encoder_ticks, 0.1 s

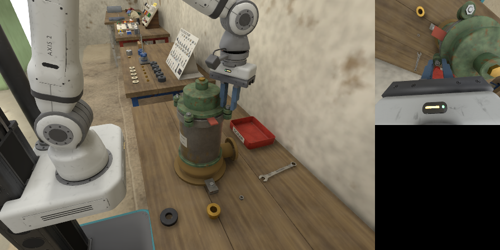R joints 7 10 110 0 60 137, 505 -52 294, 0 1 -100, -58 81 0, 22. Torso joints 434. Base. Camera 260 -515 582, 21 79 -58, 96 -26 -2
2126,2166,3298,2052,2726,3612,22,434,0,0,2048

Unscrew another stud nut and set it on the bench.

2126,2166,3299,2052,2725,3823,0,434,0,0,2048
